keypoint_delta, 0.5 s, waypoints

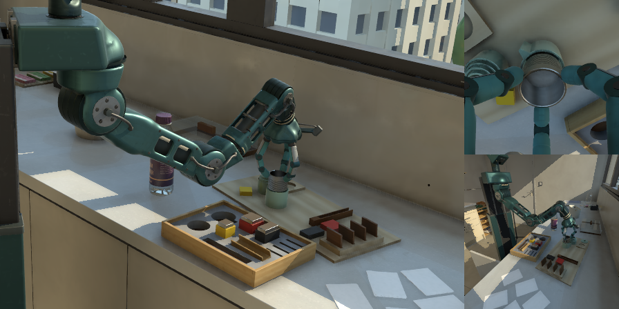R 172 692 1750, 0 100 0, -42 0 -91, 46, tips 0 -30 152, 27 16 152, -28 16 153. Base. Camera 1663, 2 35 94, 100 -7 0

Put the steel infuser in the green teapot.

R500514500494499486506499514t500511496i487492495m514492495
